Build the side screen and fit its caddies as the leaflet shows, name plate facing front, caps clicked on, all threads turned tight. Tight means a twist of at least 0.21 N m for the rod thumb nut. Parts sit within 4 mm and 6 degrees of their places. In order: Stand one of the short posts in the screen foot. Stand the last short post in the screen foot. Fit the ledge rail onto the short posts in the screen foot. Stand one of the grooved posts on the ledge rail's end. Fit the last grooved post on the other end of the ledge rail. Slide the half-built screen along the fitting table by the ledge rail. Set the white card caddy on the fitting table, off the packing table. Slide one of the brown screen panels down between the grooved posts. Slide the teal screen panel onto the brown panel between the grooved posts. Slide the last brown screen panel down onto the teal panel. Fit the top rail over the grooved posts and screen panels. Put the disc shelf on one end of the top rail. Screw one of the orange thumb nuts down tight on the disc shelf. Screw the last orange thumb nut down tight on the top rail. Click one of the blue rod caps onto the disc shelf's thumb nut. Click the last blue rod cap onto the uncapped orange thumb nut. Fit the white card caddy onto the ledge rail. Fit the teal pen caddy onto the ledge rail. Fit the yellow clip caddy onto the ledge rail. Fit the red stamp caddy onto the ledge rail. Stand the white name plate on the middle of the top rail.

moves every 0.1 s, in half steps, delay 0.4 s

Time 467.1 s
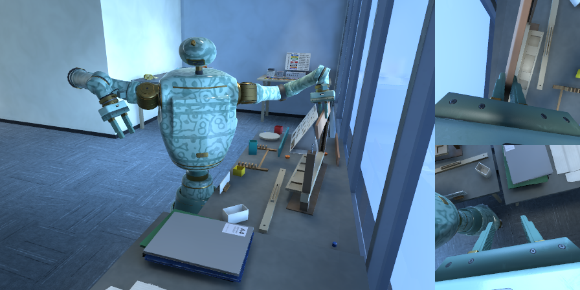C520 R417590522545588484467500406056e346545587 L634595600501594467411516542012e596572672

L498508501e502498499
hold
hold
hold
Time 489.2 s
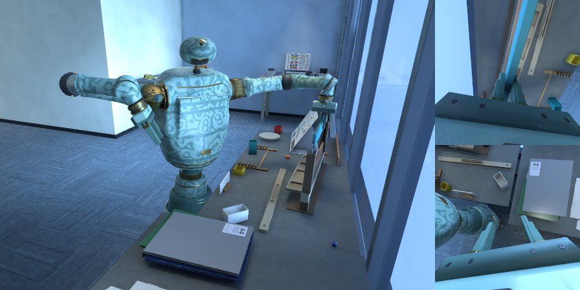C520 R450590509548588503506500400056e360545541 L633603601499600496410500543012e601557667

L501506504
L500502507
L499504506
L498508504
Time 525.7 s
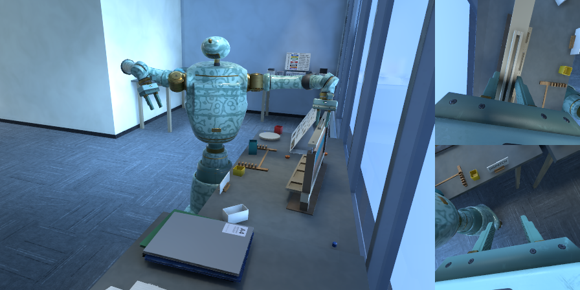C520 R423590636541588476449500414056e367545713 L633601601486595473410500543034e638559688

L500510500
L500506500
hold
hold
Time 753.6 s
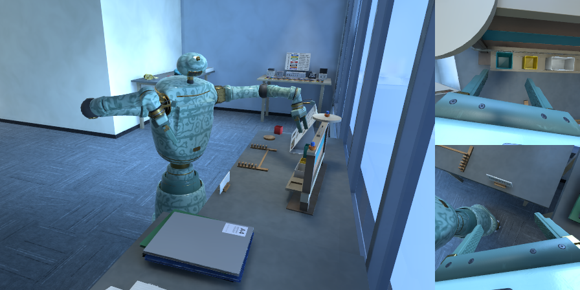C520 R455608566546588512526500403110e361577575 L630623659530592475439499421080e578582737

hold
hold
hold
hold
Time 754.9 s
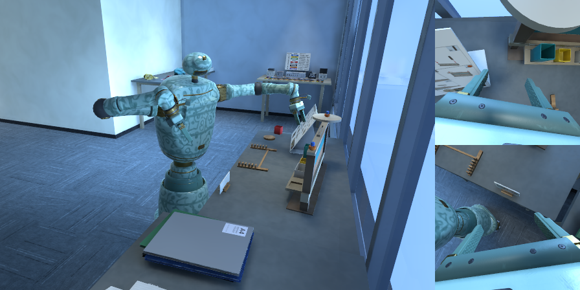C520 R473608577545588517536500407110e379577576 L638623698533591475441500419080e574583767

B493531546
B495521531
B498511515
hold
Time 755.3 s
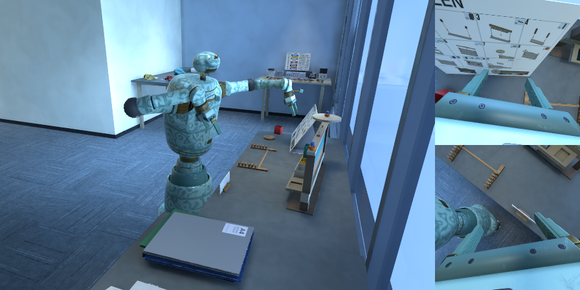C520 R506608606540588526555500417110e417577585 L640623760538591483461499408080e561583817

hold
hold
hold
hold
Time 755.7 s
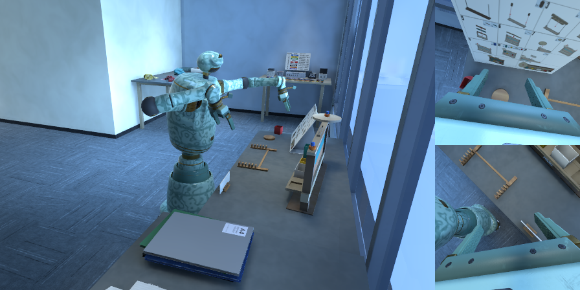C520 R515608617538588529562500421110e426577588 L637623782539591485468499405080e556583828

hold
L496504508500502500500
L494514519499504498500
L492526536498506497500
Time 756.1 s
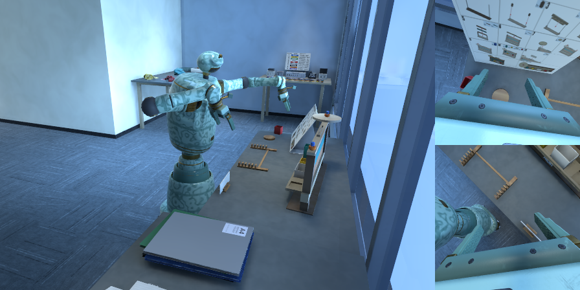C520 R515608617538588529562500421110e426577589 L637623781539591486468499405080e556583828

L487536549498510497500
L481548566498514497500
L479558577498516494500
L478562585498516494500
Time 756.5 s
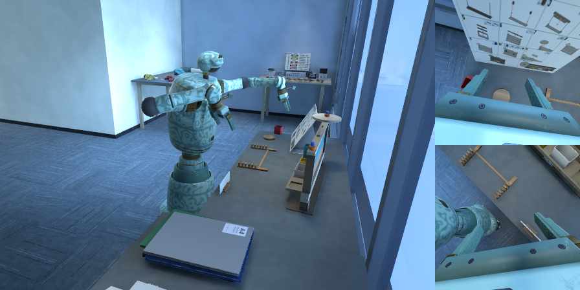C520 R515608617538588529562500421110e426577589 L637625784540591485466499406080e553584831

L478562585496516495500
L477562584495516494500
L477560581497516492500
L480552571498514494500
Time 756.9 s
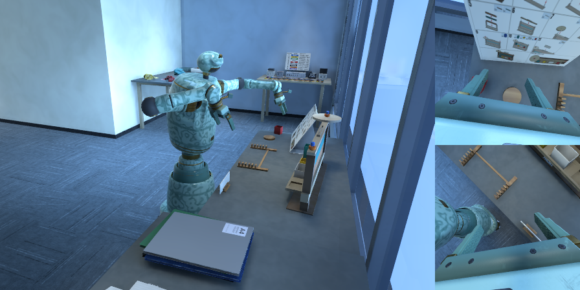C520 R515608617538588529562500421110e426577589 L634634796541589480458499409080e546586837

L484542559498512497500
L488530541499510498500
L492518526500506497500
L497508512
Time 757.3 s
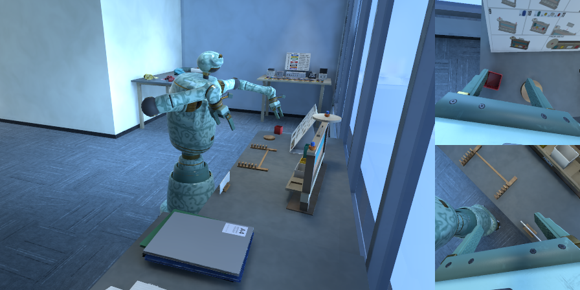C520 R515608617538588529562500421110e426577589 L629649816542586473447500415080e535587842

hold
hold
hold
L502510496
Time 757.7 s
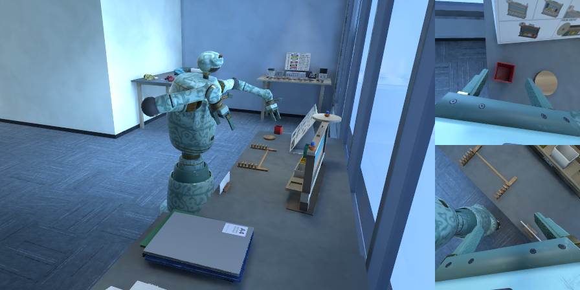C520 R515608617538588529562500421110e426577589 L627655823542585470442500419080e534587843

L506522495
L511538492499500498500
L516548491498498497500
L515550489
L512546493
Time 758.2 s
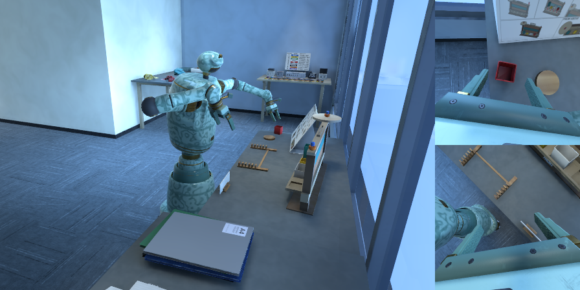C520 R515608617538588529562500421110e426577589 L627656823543585470442500418080e535587843

L510542493
L508536494
L506526495
L503516498
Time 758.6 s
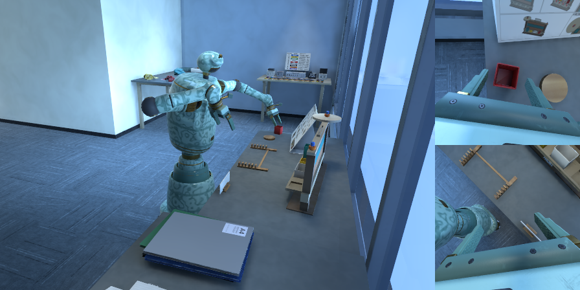C520 R515608617538588529562500421110e426577589 L630665821544584469443500418080e540590840

hold
hold
hold
hold
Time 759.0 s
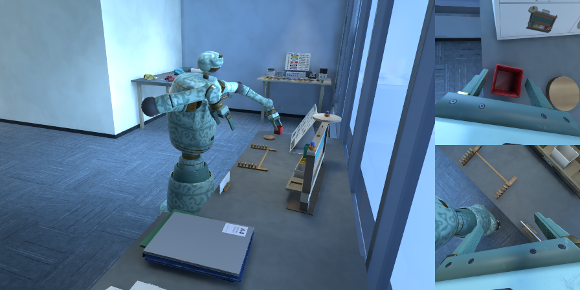C520 R515608617538588529562500421110e426577589 L632673820544584470443500418080e544594837

L500500500500500500460
L500500500500500500460
L500500500500500500460
L500500500500500500490
L498500501500500500490
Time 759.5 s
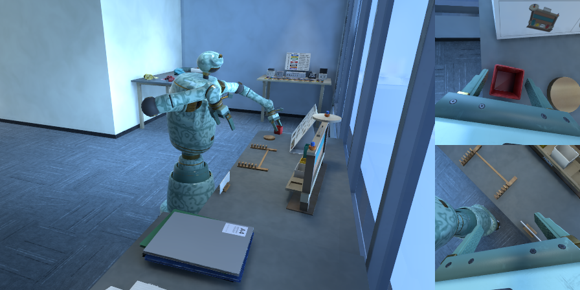C520 R515608617538588529562500421110e426577589 L632674820544584470443500418080e544594837

L498500501500500500490
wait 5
L500492500
L500480500
L500464497
L499452491500496500500
L496440481500490500500
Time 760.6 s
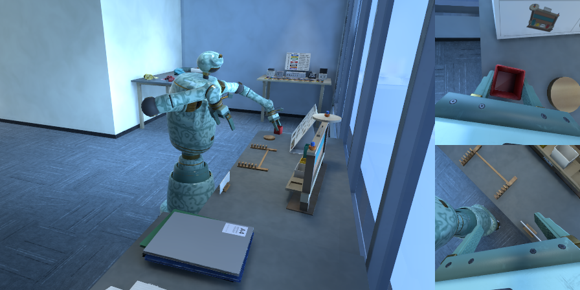C520 R515608617538588529562500421110e426577589 L632674820544584470443500418053e544594837

L491436464500484500500
L486438443500476500500
L481442427500468500500
L480442415500464500500
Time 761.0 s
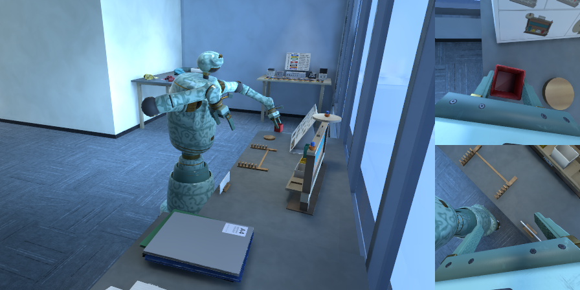C520 R515608617538588529562500421110e426577589 L632668819544585470444501417053e542592839

L478444412500462500500
L477444411500460500500
L477446411500460500500
L477444411500460500500e552492472
